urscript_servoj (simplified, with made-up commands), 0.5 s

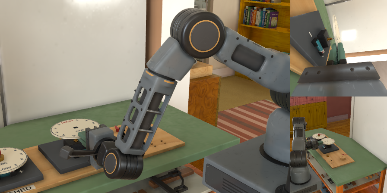R joints -66 55 103 69 -81 69, 428 390 95, 100 -3 -2, 2 1 100, 3. Torso joints 504. Base. Camera -388 815 523, 75 -57 -33, -60 -80 2
servoj([-1.1442, 0.9615, 1.8014, 1.2109, -1.4093, 1.2077])
rq_move(248)
set_torso([0.504])
set_base([0.000, 0.000, 0.0000])

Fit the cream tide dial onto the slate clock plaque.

servoj([-1.1492, 0.9769, 1.7790, 1.2302, -1.4125, 1.2078])
rq_move(251)
set_base([0.000, 0.000, -0.0001])
